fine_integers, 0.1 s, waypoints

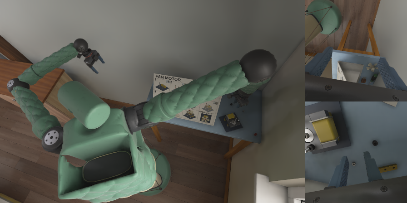R 128 -887 119, 0 1 -100, 100 -1 0, 31. L 623 7 383, -12 -17 -98, 82 -58 0, 90. Base. Camera -312 -313 1296, 49 1 -87, -24 -96 -15
12798,-88676,11945,-22218,-22107,-21,3078,62294,673,38259,26928,13959,-2776,8967,0,0,0

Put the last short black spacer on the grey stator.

15168,-89300,10535,-22213,-22120,-123,3078,62263,737,38266,26865,14060,-2775,8967,2,14,8
